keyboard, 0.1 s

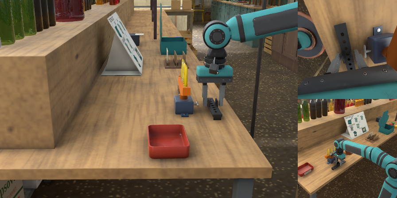R 211 368 1088, 0 100 0, -100 0 -1, 42. Camera 1290, 0 31 95, 100 1 0

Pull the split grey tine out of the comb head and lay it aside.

> r17 s1
